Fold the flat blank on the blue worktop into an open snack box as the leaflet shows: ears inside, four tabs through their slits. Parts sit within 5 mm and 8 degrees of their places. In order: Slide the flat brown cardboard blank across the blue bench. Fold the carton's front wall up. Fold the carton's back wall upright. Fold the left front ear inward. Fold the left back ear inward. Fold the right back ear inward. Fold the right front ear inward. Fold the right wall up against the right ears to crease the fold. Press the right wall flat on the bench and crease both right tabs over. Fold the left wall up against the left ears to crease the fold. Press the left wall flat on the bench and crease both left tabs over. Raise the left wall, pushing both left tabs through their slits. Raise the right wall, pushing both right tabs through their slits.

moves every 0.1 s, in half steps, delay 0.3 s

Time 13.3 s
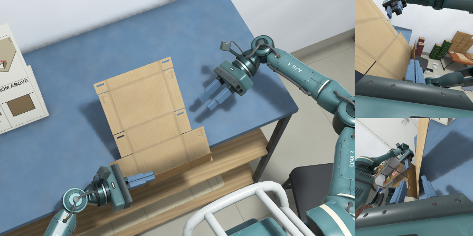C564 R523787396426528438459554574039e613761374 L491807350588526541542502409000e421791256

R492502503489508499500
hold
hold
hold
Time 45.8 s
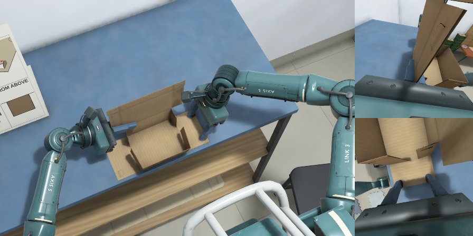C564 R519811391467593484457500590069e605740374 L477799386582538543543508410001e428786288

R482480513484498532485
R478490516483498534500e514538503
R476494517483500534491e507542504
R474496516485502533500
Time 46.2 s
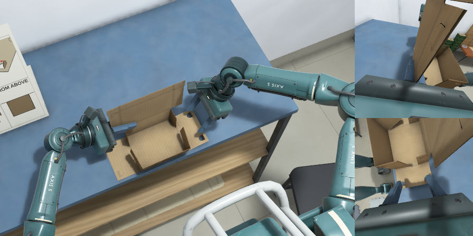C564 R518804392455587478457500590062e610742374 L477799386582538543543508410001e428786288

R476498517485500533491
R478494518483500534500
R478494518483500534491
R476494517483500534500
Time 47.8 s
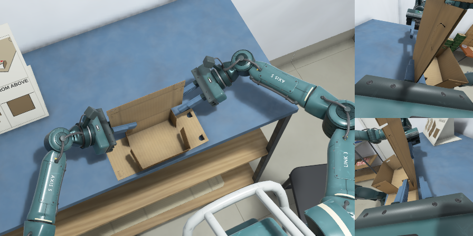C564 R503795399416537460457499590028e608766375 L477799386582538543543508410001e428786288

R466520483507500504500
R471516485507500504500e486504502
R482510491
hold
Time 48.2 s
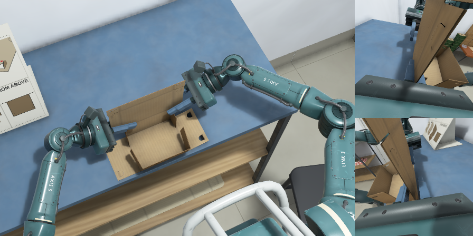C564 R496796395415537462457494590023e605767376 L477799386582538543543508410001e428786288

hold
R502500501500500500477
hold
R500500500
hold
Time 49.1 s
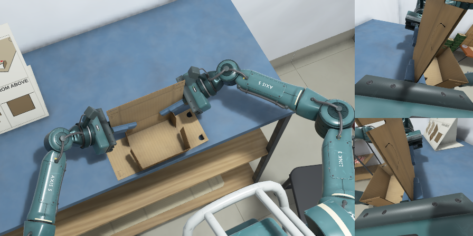C564 R494798394415536462457492590001e604767376 L477799386582538543543508410001e428786288

L503502499500500500523
hold
L500500500
hold
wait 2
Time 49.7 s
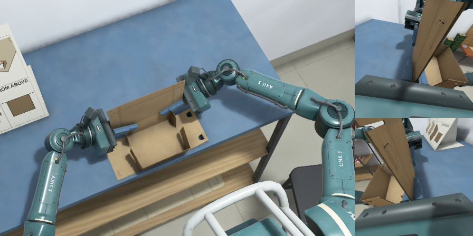C564 R494797394415536462457492590001e604767376 L477799386582538543543508410018e428786288

L490494497498500499500
L472484488495500497500
L455478479493500496500
L443474471491500495500
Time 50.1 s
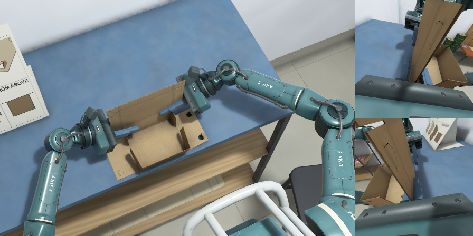C564 R494797394415536462457492590001e604767376 L477799386582538543543508410024e428786287

L439496466489500504496
L443534462486500518500
L449562459484500528494
L455568461485500530500
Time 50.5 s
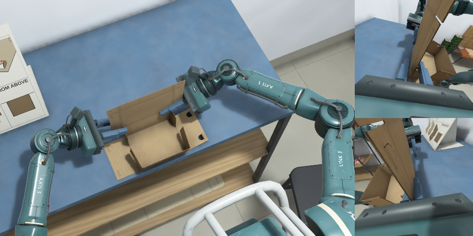C564 R494797394415536462457492590001e604767376 L466795381583539541544502410024e424782283

L459562466486500527500
L465550471489500521500
L477536479492500516500
L489516490
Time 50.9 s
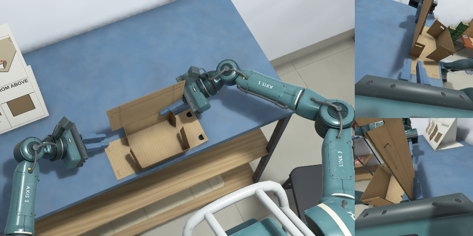C564 R494797394415536462457492590001e604767376 L455807372573559536544500410014e421780277

hold
hold
hold
hold
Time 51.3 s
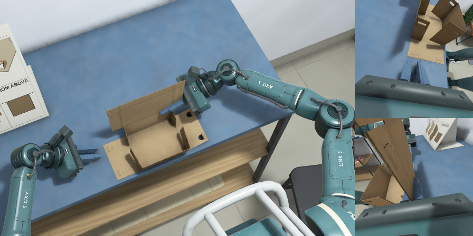C564 R494798394415536462457492590001e604767376 L451813368567567533544500410014e420780276

R503484495505500503500 L506502505
R505468489511500505500 L510504507
R506460488512500506500 L512502508
R505464489512500506500 L512502508
R504478493 L512502506
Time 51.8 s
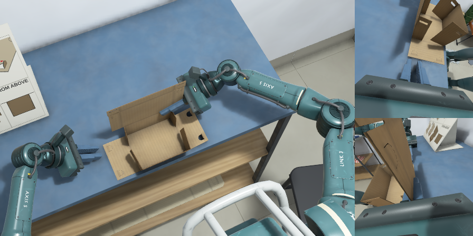C564 R494794393414536464457488590001e606765376 L452814369567567533544500410014e420780277

L512500506
L514500507
R499502502 L515498505500500500513
R498512504496500498500 L519492498502500496500
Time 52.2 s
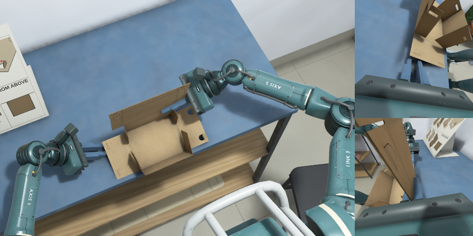C564 R495789391413536466458482589001e609763375 L454814371567567533544500410014e421780278

R495522506495500497500 L522484493504500493523
R494526508493500496500 L523484489505500491500
R495526509491500495500 L524484488505500491518
R495526509491500495500 L524484488504500493500
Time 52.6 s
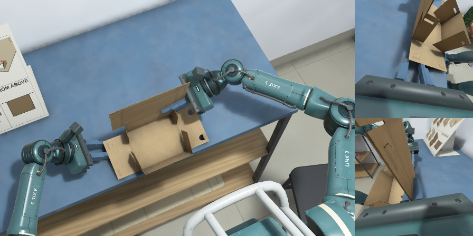C564 R495791392414536465457484589001e608764375 L459812371568565534544500410034e421781277

R496524507493502496500 L524484488505500491517
R497516505496502498500 L527486491504500488500
R499506502 L529486497504500488508
L530488502505500489500
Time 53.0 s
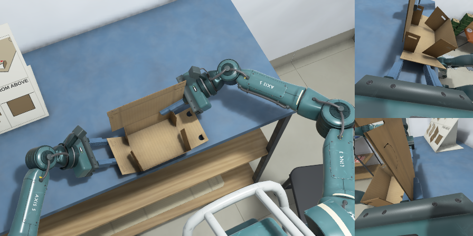C564 R494796394415536462457491590001e605767376 L464809368572560535544500410057e420781275

L530490506505500489500
L527494509504500493500
L524496510502500496500
L518498509e502496510
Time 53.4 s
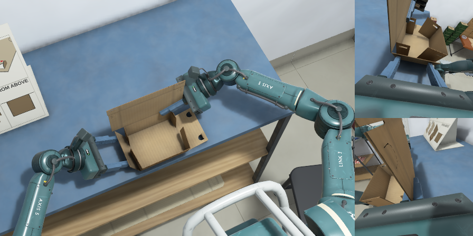C564 R494798394415536462457492590001e604767376 L471806368577552538544500410069e421784273

L514498507
L512498506
L512496506
L512496506
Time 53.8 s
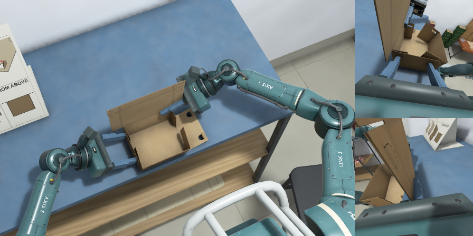C564 R494798394415536462457492590001e604767376 L475806370578550538544500410069e421784275

L512496506
hold
hold
hold
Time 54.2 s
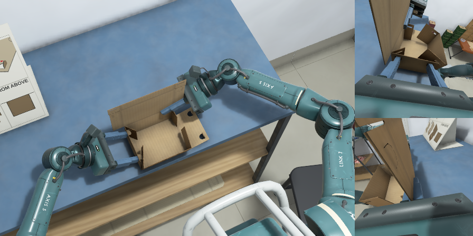C564 R495797395415537462457492590001e604767376 L476805371577551538544500410069e422784276

hold
hold
hold
L502504501
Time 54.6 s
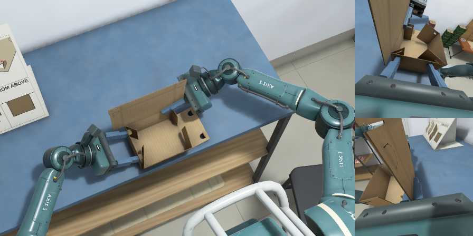C564 R495797395415537462457492590001e604767376 L476805371577551538544500410069e422784276

L496508498
L486510493
L474508489
L465506485499500502500
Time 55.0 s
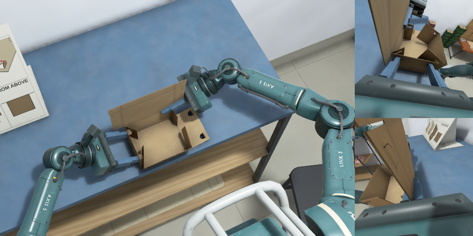C564 R494797395415537462457492590001e604767376 L476805371578550538544500410069e422784276

L463506481498500504500
L463506481497500505500
L462504483495500509500
L463500484495500511500
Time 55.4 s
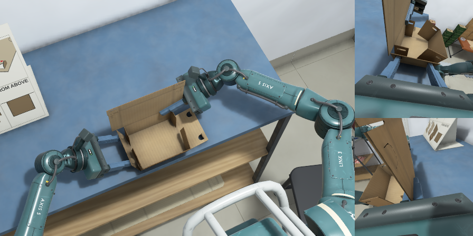C564 R494798394415536462457492590001e604767376 L469807367577551537544500410069e420784272

L471496485495500511494
L489482495493500514500
L508470506490500520488
L520462513489500521500
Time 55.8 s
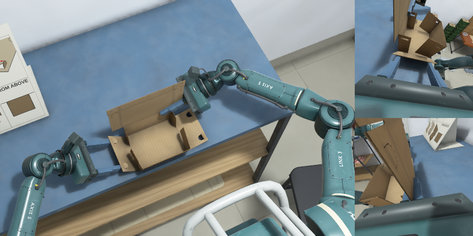C564 R494798394415536462457492590001e604767376 L462807364573558536544500410066e418780269

L525462517488500523487
L528472519488500523500
L533486519489502521491
L527508514491502518500
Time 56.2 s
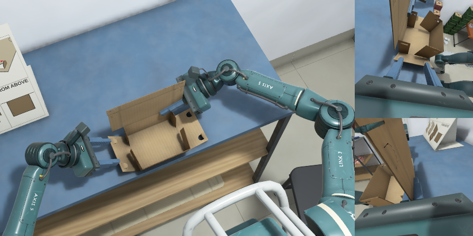C564 R494798394415536462457492590001e604767376 L464800365564570532544500410050e418776274

L517528506493500514500
L508538497494500512500
L501538494496500512500
L496540494493500514500
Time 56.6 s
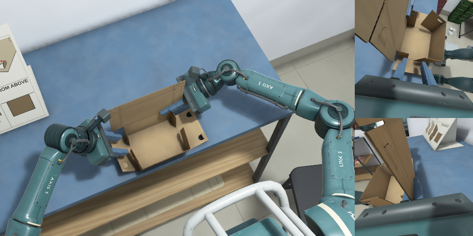C564 R494798394415536462457492590001e604767376 L470801369552582525544499410036e421770285

L492540494491500518507
L493538496491500518500
L495534497491500518517
L495526497493500514500
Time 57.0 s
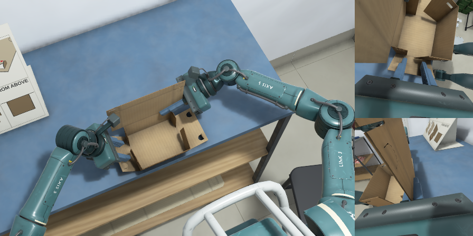C564 R494798394415536462457492590001e604767376 L470808368544587521544500410036e422771285

L496516498496500507518
L496510498498500504500
L498508499498500504500
L498504499
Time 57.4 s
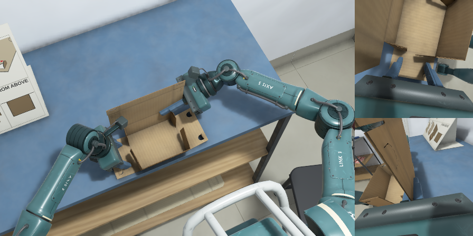C564 R494798394415536463457492590001e604767376 L469815367534593516544500410065e423771289

hold
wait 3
L492502498499500502500
L485502495498500504500
L483500494
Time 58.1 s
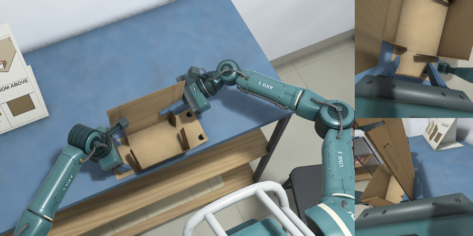C564 R494798394415536463457492590001e604767376 L469815367532593516544500410070e423771289

L489498495
L489496495
L488494494
L485496495
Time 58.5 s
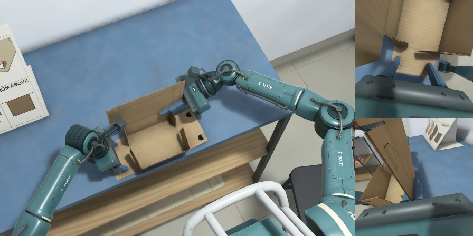C564 R493797394415536463457492590001e604768376 L466815366531594515544500410070e423770288

L483502494
L486506493
L491508495
L495508497
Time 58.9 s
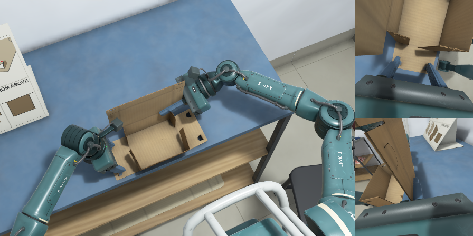C564 R493797394414536463457492590001e604768376 L463814365531594515544500410070e422770286

L496510498
L498508499
hold
hold
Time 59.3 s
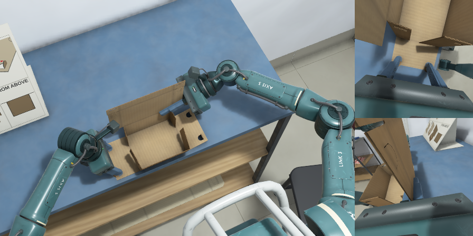C564 R494797394415536463457492590001e604768376 L462815364531594515544500410070e421770285

L500498500
L504488502
L507476504502500496500
L509466505505500491500
L504458502507500486500
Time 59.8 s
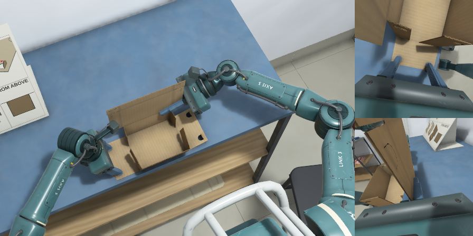C564 R494798394415536463457492590001e604768376 L462814364531594515544500410070e421770285

L496458495511500479506e486494470
L484474478514500471500
L476496463516498468505
L476516459517500466500
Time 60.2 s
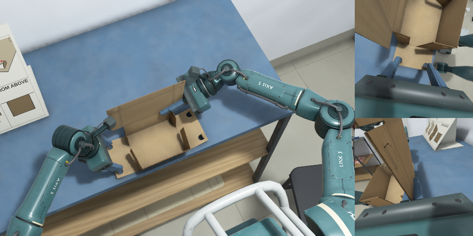C564 R494798394415536463457492590001e604767376 L463807365538590519544500410071e421769284

L481528461515500467500
L490536470511500474500
L498536481509500482500
L502522492
